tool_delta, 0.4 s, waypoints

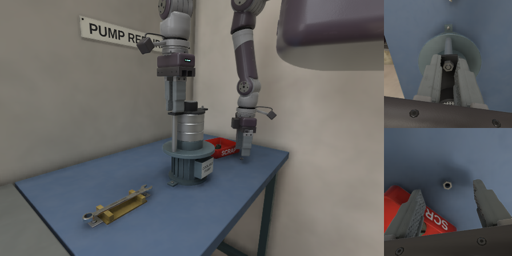R 193 233 688, -1 100 0, 5 0 -100, 66. L -41 61 497, 1 100 0, -63 1 77, 21. Base. Camera 276, 1 23 97, 100 -3 0

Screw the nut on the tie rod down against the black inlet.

L500500500500500389500 B500500500
